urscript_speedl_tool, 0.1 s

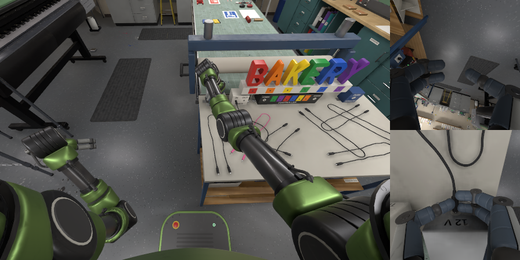R 120 635 630, 1 100 -8, -99 0 -11, 1, tips 0 -9 127, 12 9 131, -12 10 131. L -482 585 321, 11 87 48, -98 19 -11, 31, tips 0 25 130, 12 -24 131, -12 -24 131. Base. Head 0 55. Camera 670, 0 82 57, 100 0 0

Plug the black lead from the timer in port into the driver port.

speedl(in_tool([-0.004, 0.000, 0.003, 0.00, 0.00, 0.00]), a=5) # right
rq_move(255) # right
set_thumb([0.000, 0.000, 0.000]) # right
set_index([0.000, 0.000, 0.000]) # right
set_middle([0.000, 0.000, 0.000]) # right
speedl(in_tool([0.000, 0.000, 0.000, 0.00, 0.00, 0.00]), a=5) # left
rq_move(191) # left
set_thumb([0.000, 0.000, 0.000]) # left
set_index([0.000, 0.000, 0.000]) # left
set_middle([0.000, 0.000, 0.000]) # left
set_base([0.000, 0.000, 0.00])
set_head([0.00, 0.00])
